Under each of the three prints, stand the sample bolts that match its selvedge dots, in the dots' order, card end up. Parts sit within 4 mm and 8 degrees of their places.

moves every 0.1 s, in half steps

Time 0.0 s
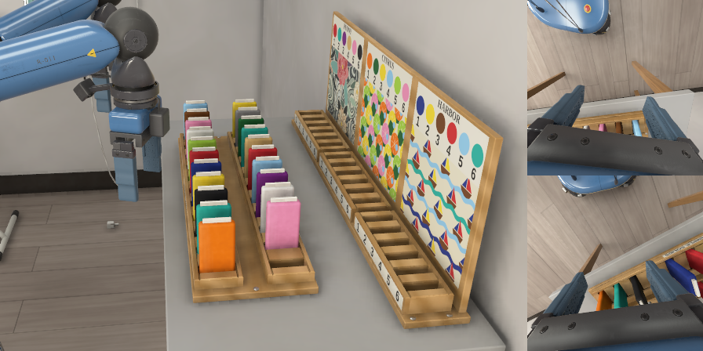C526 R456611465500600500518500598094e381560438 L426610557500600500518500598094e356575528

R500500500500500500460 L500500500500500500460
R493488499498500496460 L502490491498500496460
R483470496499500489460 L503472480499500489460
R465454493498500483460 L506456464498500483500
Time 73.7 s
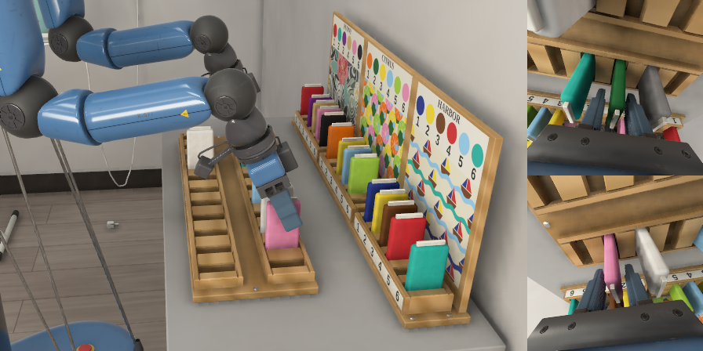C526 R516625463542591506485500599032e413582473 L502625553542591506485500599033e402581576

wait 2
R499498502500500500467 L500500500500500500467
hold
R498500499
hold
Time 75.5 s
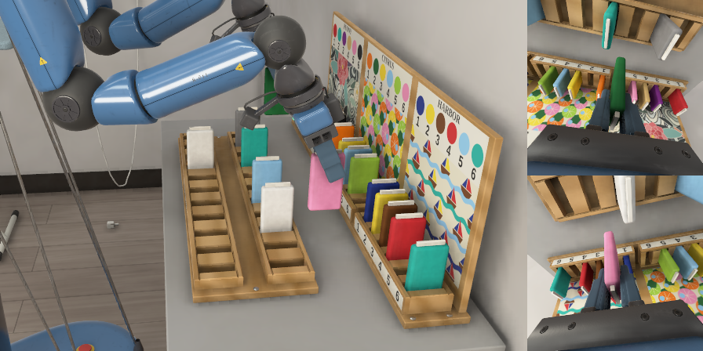C526 R534607472541591506485500599019e434578473 L517595547541591507485500599019e424574568

R538494581 L573496428
R535498584 L579518440
R540500581 L584536459
R553508565 L583550482
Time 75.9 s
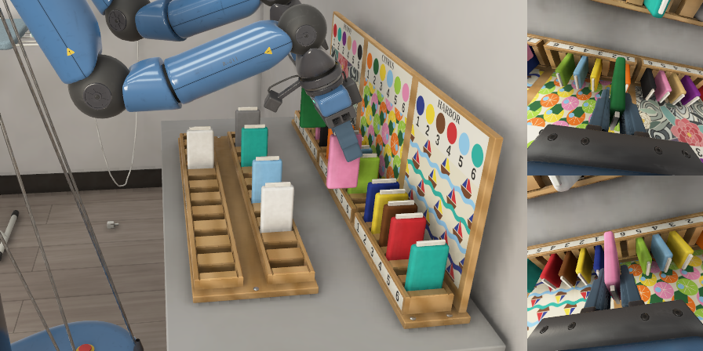C526 R543606491542591506485500599019e442575479 L535599535541591507484499599019e439564560

R560516543 L576558501
R554524525 L559560509
R540530511 L541554507
R520528501 L520540503
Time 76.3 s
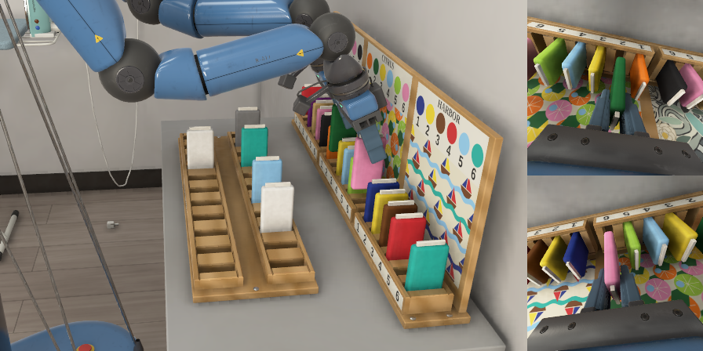C526 R555612498541591506485500599019e452569482 L549611535541591507485500599019e449556559

R504520498 L506528502
R498510499 L499516502
hold
hold
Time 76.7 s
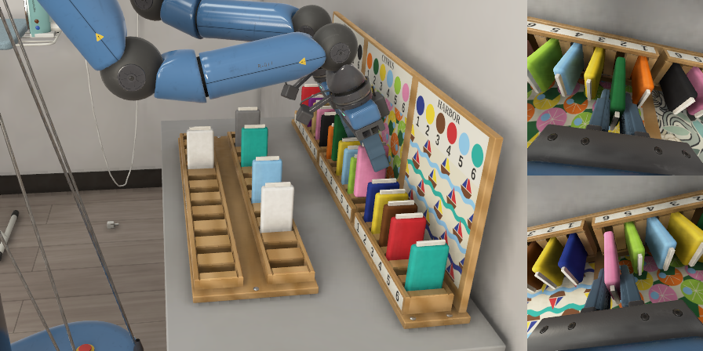C526 R556615497542591506485500599019e452569482 L549615536542591506485500599019e450554559

hold
hold
hold
R498498499
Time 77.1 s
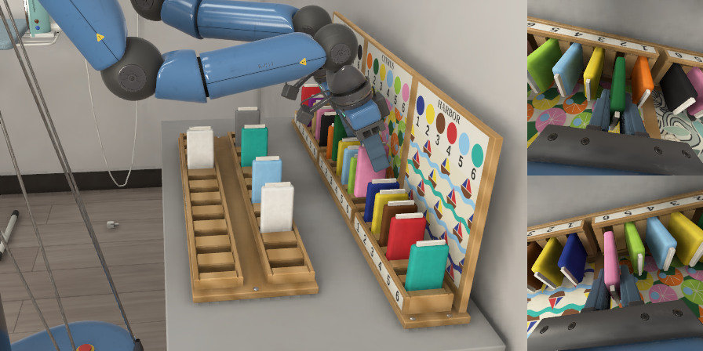C526 R556615497542591506485500599019e452569482 L550615536542591506485500599019e450555559

R500498497
hold
hold
hold
R497514500 L500514500
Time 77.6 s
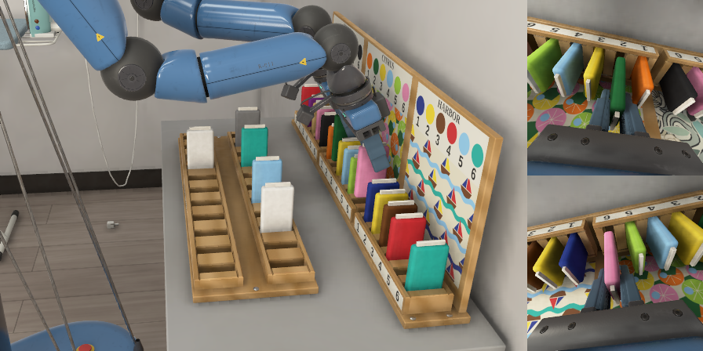C526 R556615497542591506485500599019e453569481 L550615536542591506485500599019e450555559

R497530500 L500530500
R500540500 L500538500
R500542500 L500538500
R498528499 L500528500
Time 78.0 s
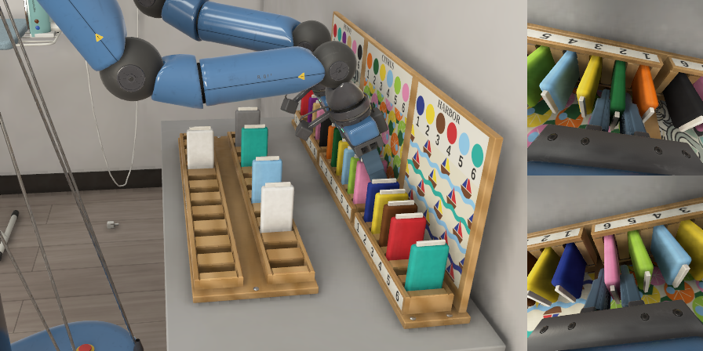C526 R556623497542591506485500599019e452569481 L550623536542591506485500599019e452553558

R497512500500500500510 L500514500500500500510
R499502502500500500507 L498502499500500500507
hold
R500500500 L500500500
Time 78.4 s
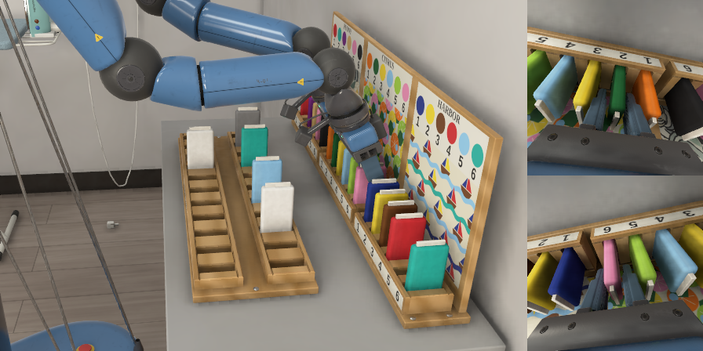C526 R556625497542591506485500599029e452569481 L550625535542591506485500599028e452552558

R498498499 L499498502
R484486498 L486484499
R468470495 L468468495
R452452493 L451454491
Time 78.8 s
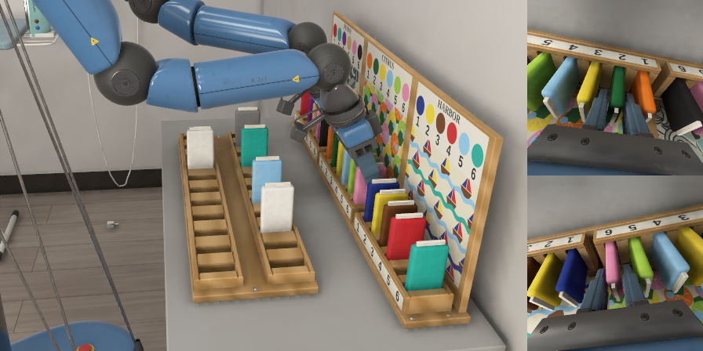C526 R552622496542591506485500599026e449571481 L547622535542591506485500599026e447557559

R439440493 L439442493
R428438494 L428440494
R422444499500500500506 L422444499502500501506
R417462511 L416462512
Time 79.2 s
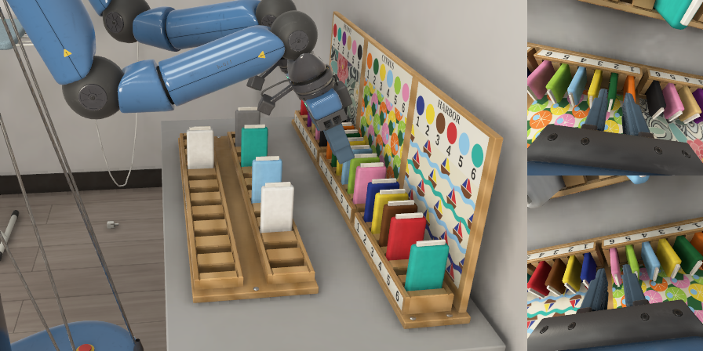C526 R537609495542590506485500599026e436577479 L531609534542591506485500599026e434568561

R413482523 L411482521
R413498525 L413500525500500500500
R420510523 L419510522
R433514516 L433514516
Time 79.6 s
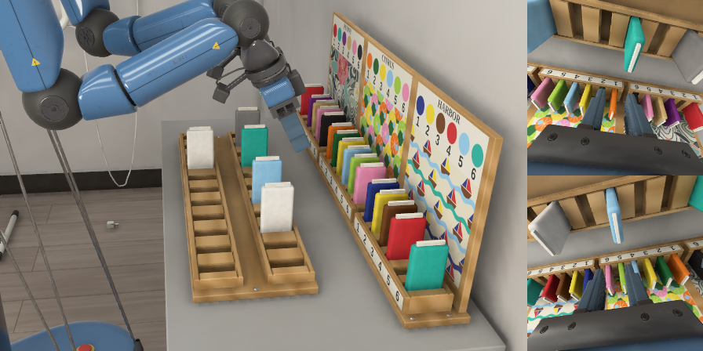C526 R518607500542590506485500599032e421581478 L512607539542590506485500599032e418576567

R450514508 L448514510
R466512504 L466512504
R480508502 L480508502
R492504501 L492504501
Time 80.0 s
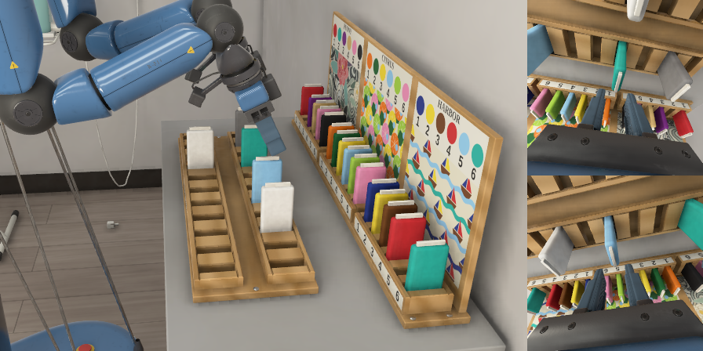C526 R510610501542591506485500599032e412582477 L504610540542591506485500599032e410579570

L497500500
hold
hold
R498524499 L498524499
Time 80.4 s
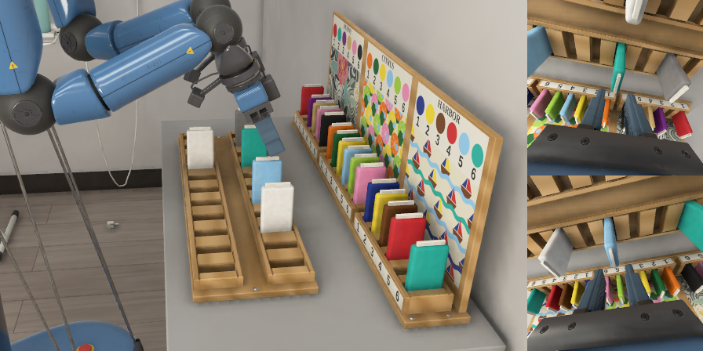C526 R510610501542590506485500599032e412582476 L504610540542591506485500599032e410579570

R498548499 L498550499
R499558502 L500558500
R499554502 L500554500
R500540500 L499540502
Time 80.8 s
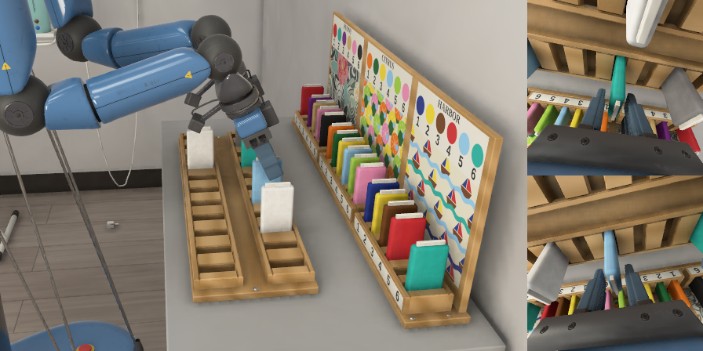C526 R509623501542591506485500599032e409582476 L503623540542591507485500599032e408580571

R498524499 L500524500
R498510499 L500510500
hold
hold
R499500502500500500467 L498500499500500500467
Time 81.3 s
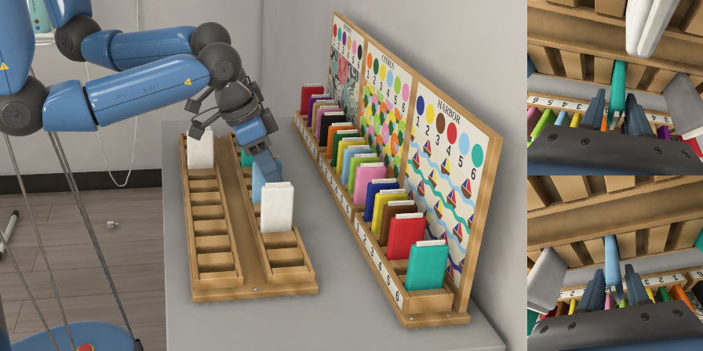C526 R509625501542591506485500599032e409582475 L503625540542591506485500599032e408580571

hold
R500500500
hold
hold
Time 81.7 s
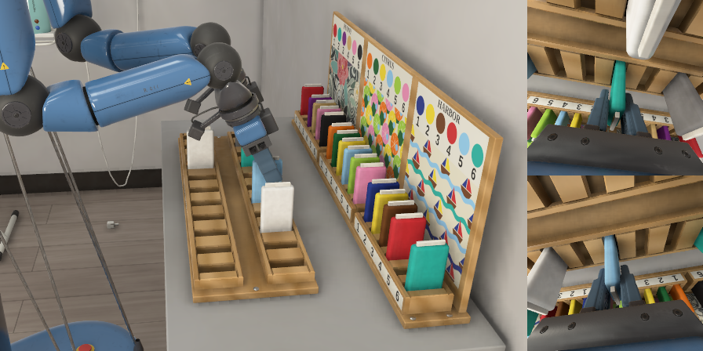C526 R509625501542591506485500599020e409582475 L503625540542591507485500599020e407580571

hold
R500488500 L500490500
R500472500 L500474500
R500450500 L503456500
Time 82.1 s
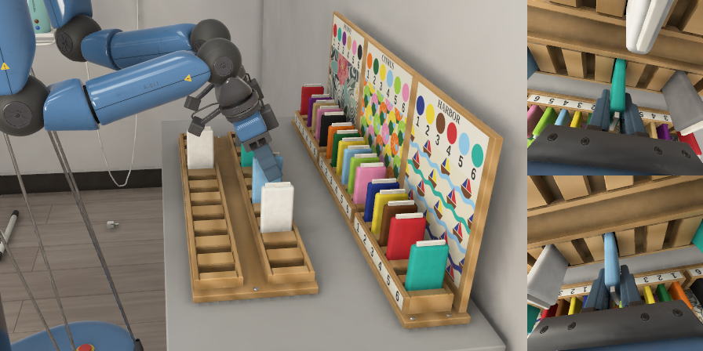C526 R509622501542591506485500599019e409582476 L503622540542591506485500599019e408580571

R500428500 L504438501
R501414498 L510424503
R502406497 L515418504
R512414479 L520422516
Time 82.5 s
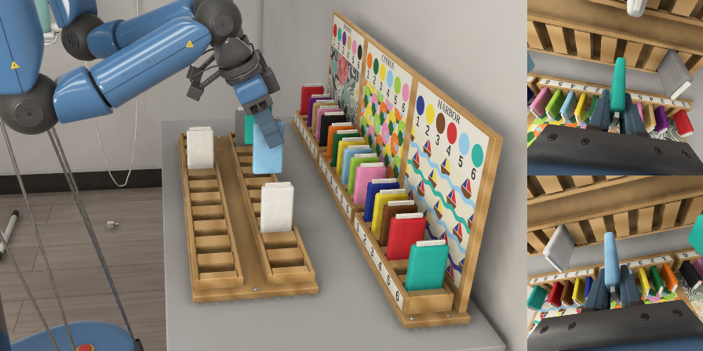C526 R509604501542590507485500599019e414582477 L505606540542591506485500599019e412579569

R530434450 L526434538
R543460427 L527454560
R546482417 L524476576
R549494413 L521490583
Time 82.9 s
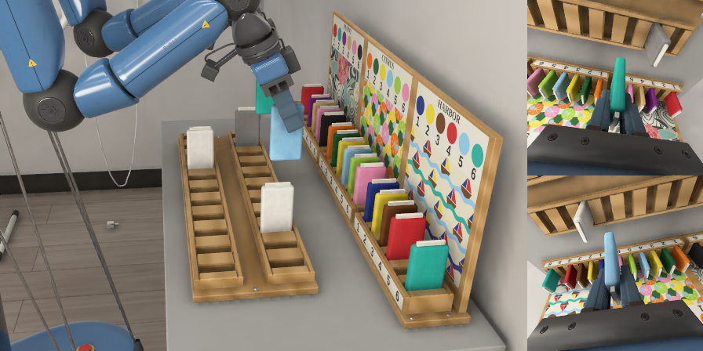C526 R518594486542591507485500599019e424580476 L511596553542591506485500599019e418577571

R549498413 L518496586
R547498412 L517498585
R547498412 L517500585
R550500412 L518500586
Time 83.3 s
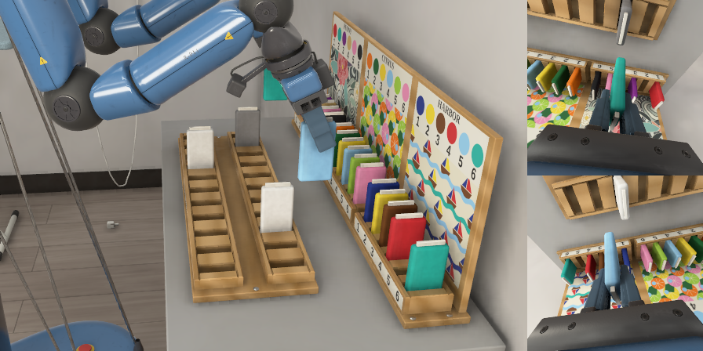C526 R529594467542591507485500599019e434578471 L515596572542591506485500599019e419577577

R550500412 L519500585
R550502415 L524504583
R553506417 L530510581
R562516432 L543520568
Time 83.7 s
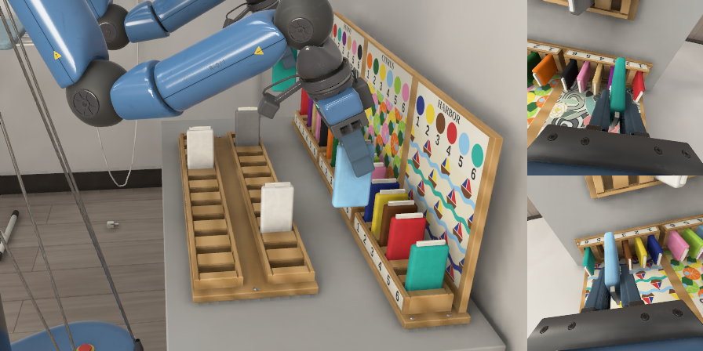C526 R541595448542591507485500599019e445572463 L520597591542591506485500599019e423576583

R573532453 L555532549
R576546476 L562540531
R572554496 L563546517
R561554507 L554546510
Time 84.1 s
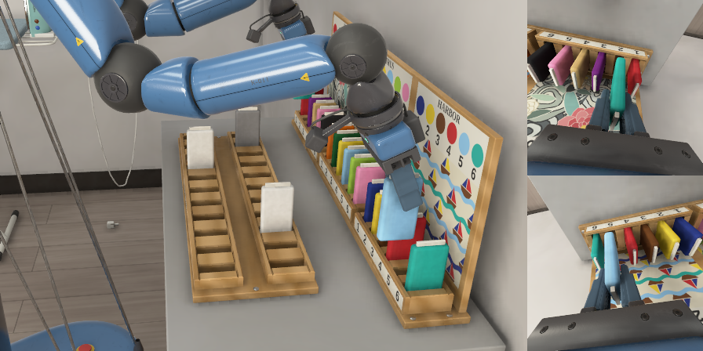C526 R557604441541591507485500599019e457565459 L533606599541591506485500599019e432571586

R545550511 L539544506
R527542508 L522536502
R511530506 L508526499
R502518504 L501516498
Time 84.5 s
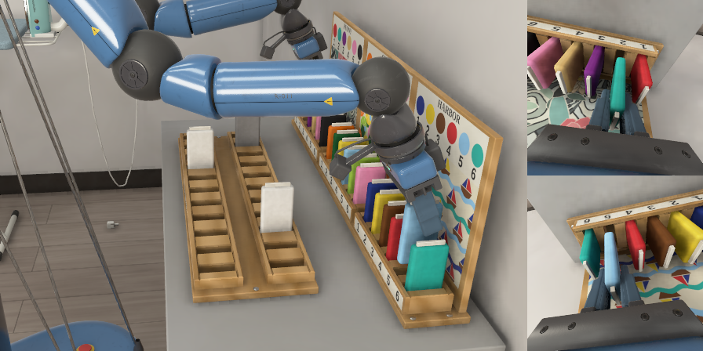C526 R564614442542591506485500599019e462561459 L540614600542591507485500599019e436569587

R500508503
hold
hold
L500500500
hold
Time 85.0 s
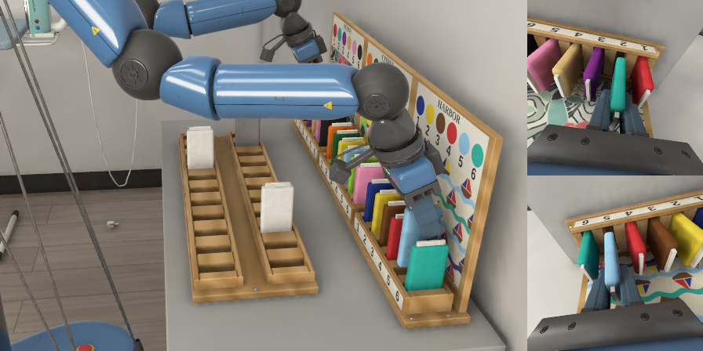C526 R564615442542591506485500599019e462561459 L540615600542591507485500599019e436569587

R499500502 L500502500
R499514502 L500514500
R500528500 L500528500
R500538500 L500538500
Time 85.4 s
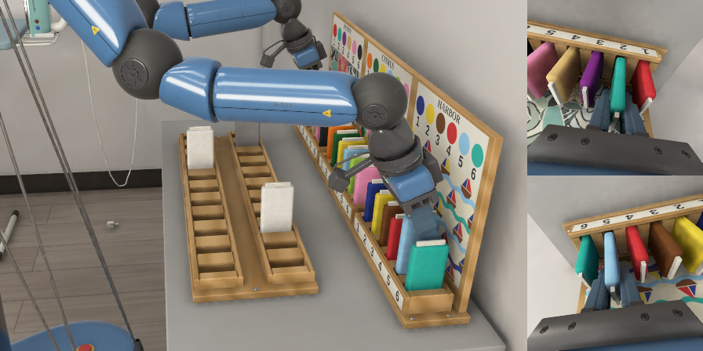C526 R564620443542591506485500599019e463561459 L540620600542591507485500599019e436569587

R500540500 L498540499
R500528500 L498528499
R498510499500500500510 L500512500500500500510
R498502499500500500507 L500502500500500500507
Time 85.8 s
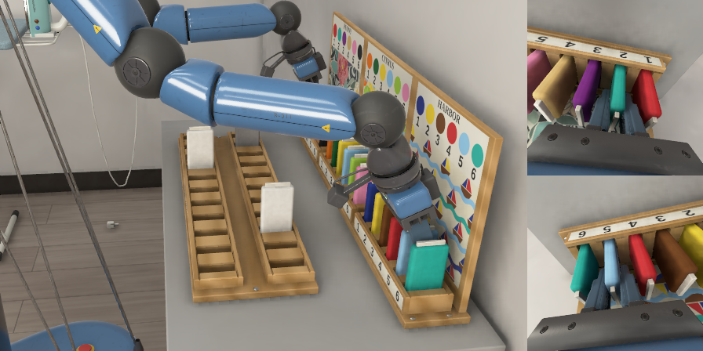C526 R564625442542591506485500599019e463560459 L540625600542591507485500599019e436569586

hold
hold
hold
hold
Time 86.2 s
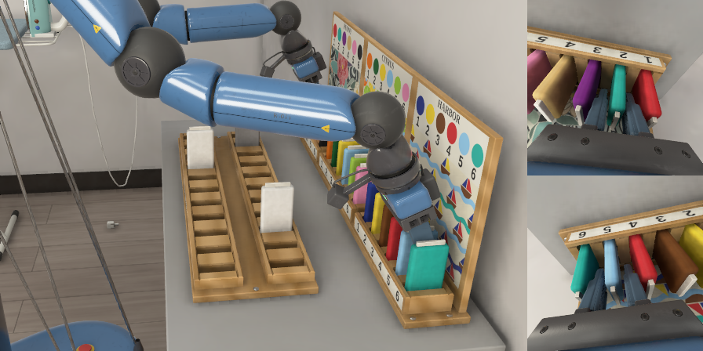C526 R564625442542591506485500599029e463560459 L540625600542591507485500599026e436569586

R497496500 L496498499
R484484498 L483486499
R468472495 L468470495
R451456494 L452456493
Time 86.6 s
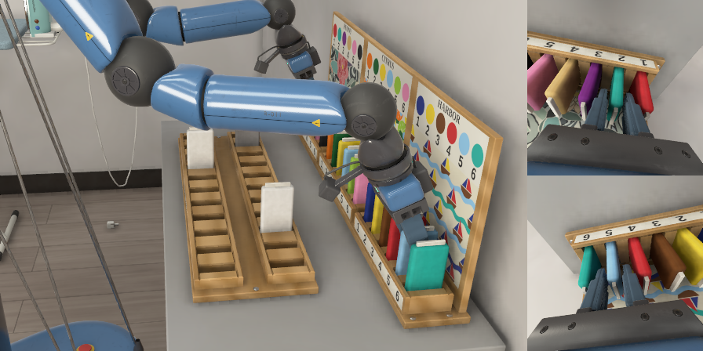C526 R560621442542591506485500599026e459563459 L535620599542591507485500599026e432571586

R438444491 L441444491
R435436489 L435436492
R438434491 L436434490
R445436492 L443436491
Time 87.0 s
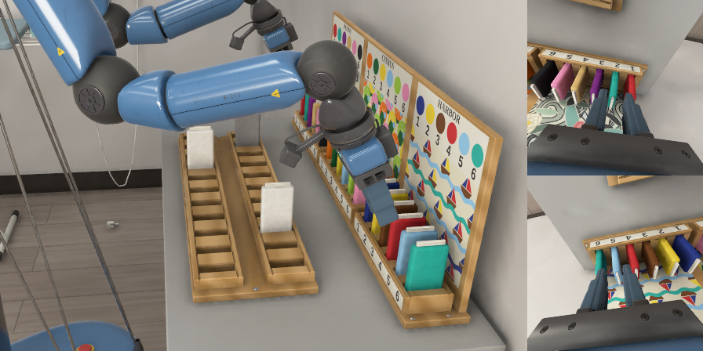C526 R545606440542590506485500599026e448571461 L521606597542590507485500599026e421576585

R452444493502498501533 L451446491499500502533
R454466494 L454466494
R455488492499500502500 L457486493
R465496495 L465498495
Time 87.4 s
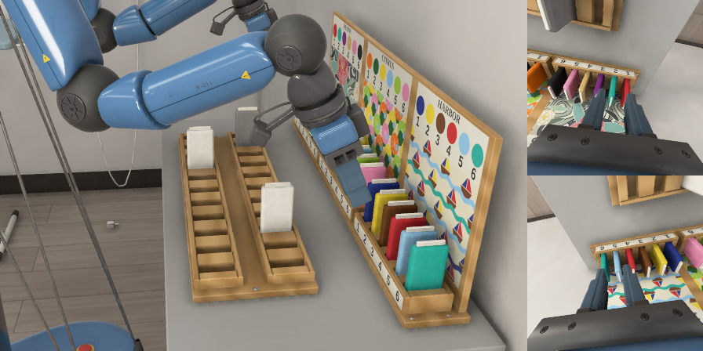C526 R535600438542591506484500599030e441574461 L511600595542591506485500599039e415579584

R477498497 L477498497
R490500497 L488500498
hold
hold
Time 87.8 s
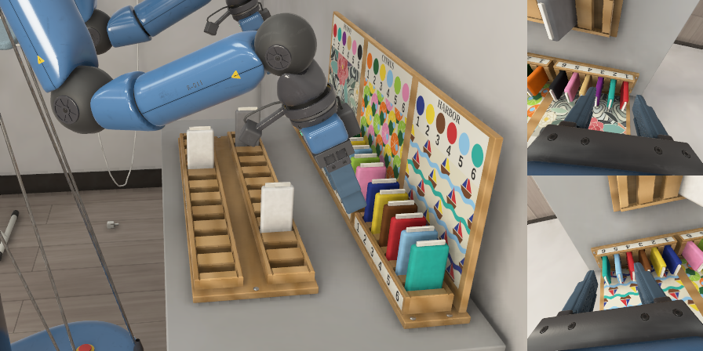C526 R533600438542591506484500599059e439575461 L509600595542591506485500599059e412579583

hold
hold
hold
hold
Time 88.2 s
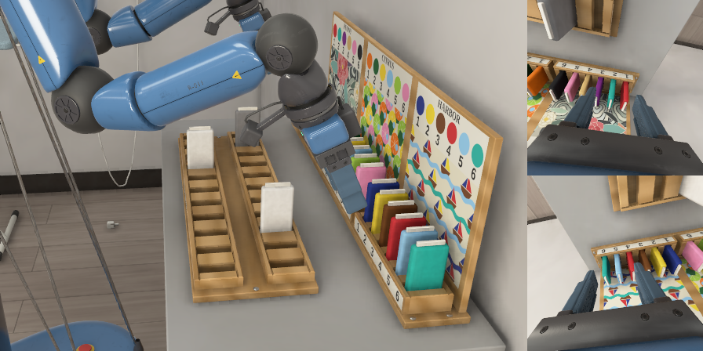C526 R533600438542591506484500599059e439575461 L509600595542591506485500599059e412579583

hold
hold
hold
hold
hold
